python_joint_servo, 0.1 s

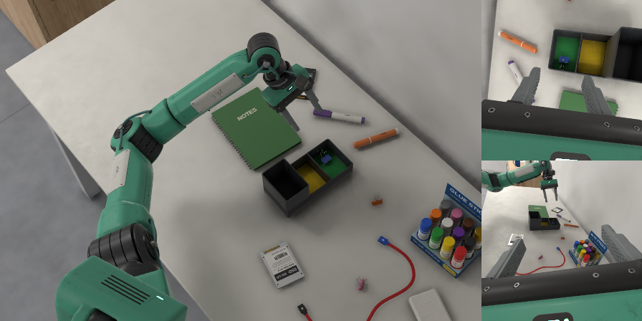R joints 51 19 -11 96 -77 86 -58, 611 -95 371, -2 99 -16, 93 8 35, 110. L joints 16 64 12 93 -95 97 -67, 542 568 169, 34 -36 -87, -91 -36 -20, 60. Torso joints 521. Camera 242 -455 1760, 6 51 -86, 96 -26 -9
right.servo_j([0.891, 0.324, -0.191, 1.669, -1.336, 1.498, -1.004])
right.gripper.move(0.110)
left.servo_j([0.280, 1.109, 0.201, 1.626, -1.654, 1.688, -1.176])
left.gripper.move(0.060)
torso.move(0.521)

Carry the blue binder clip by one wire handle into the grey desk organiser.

finish()
